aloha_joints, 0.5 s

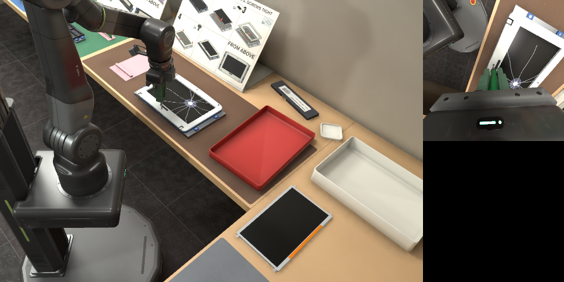R joints -55 11 111 1 58 -106, 289 216 82, -1 0 -100, 34 94 0, 17. Torso joints 348. Base. Camera 370 -765 900, 7 69 -72, 100 -4 5
[-0.954, 0.191, 1.940, 0.015, 1.016, -1.845, 0.15, 0.348, 0.000, 0.000, 0.000]

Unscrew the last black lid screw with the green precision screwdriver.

[-0.962, 0.203, 1.949, 0.003, 1.002, -2.890, 0.07, 0.348, 0.000, 0.000, 0.000]
